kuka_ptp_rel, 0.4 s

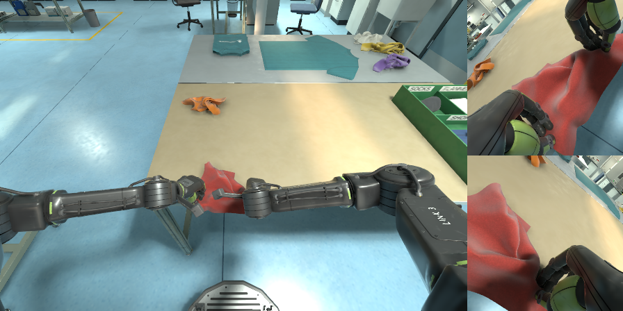R joints 62 25 -103 109 21 -85 106, 419 -59 818, 0 0 -100, 99 -17 0, 3, tips 15 38 124, 22 58 125, 4 55 125, -12 51 122, -28 53 109. L joints 56 48 -94 113 23 -50 61, 421 127 816, 0 1 -100, -89 45 0, 4, tips 15 -38 124, 21 -58 125, 4 -57 125, -13 -53 122, -28 -55 109. Torso joints 477. Base. Head 0 50. Camera 100 1 1441, 64 0 -77, 0 -100 0

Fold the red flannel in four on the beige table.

R: PTP_REL {A1 0.11, A2 0.04, A3 -0.09, A4 0.18, A5 0.06, A6 -0.09, A7 0.11}
R: GRIP(3.7)
L: PTP_REL {A1 -0.04, A2 0.00, A3 0.00, A4 0.07, A5 -0.06, A6 -0.06, A7 0.05}
L: GRIP(5.0)
